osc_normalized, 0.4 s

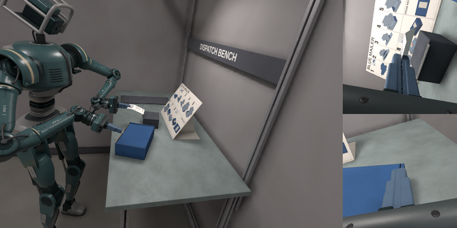R 476 -135 166, 94 11 -31, 13 -99 6, 0. L 412 211 142, 99 14 -2, -3 1 -100, 0. Base. Camera 743 -903 648, -3 91 -41, 99 10 14

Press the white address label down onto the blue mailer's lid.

[0.189, 0.124, -0.024, -0.147, 0.304, 0.316, 0.99, 0.081, -0.532, 0.012, -0.010, 0.120, -0.093, 1.00, 0.000, 0.000, 0.000]
